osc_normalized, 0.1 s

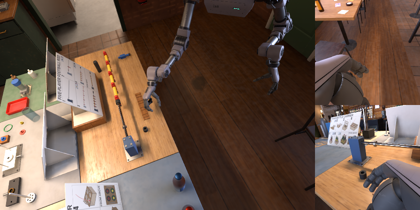R 700 -233 924, 33 57 -75, 86 -50 0, 46, tips 15 16 124, 23 77 125, 5 77 125, -11 40 66, -27 38 59. L 301 345 915, 29 -42 -86, -35 -88 31, 96, tips 15 12 123, 26 -105 124, 5 -106 125, -16 -106 122, -40 -102 103. Base. Camera 1223 150 1873, -47 -33 -82, -42 90 -11

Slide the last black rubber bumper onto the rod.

[0.000, 0.000, 0.000, 0.000, 0.000, 0.000, 0.05, 0.000, 0.000, 0.000, 0.000, 0.000, 0.000, 0.000, 0.000, 0.000, 0.000, 0.000, 0.000, 0.000, 0.000, 0.000, 0.000, 0.000, 0.000, 0.000, 0.000, 0.000, -1.00, 0.000, 0.000, 0.000, 0.000, 0.000, 0.000, 0.000, 0.000, 0.000, 0.000, 0.000, 0.000, 0.000, 0.000, 0.000, 0.014, 0.004, -0.003]
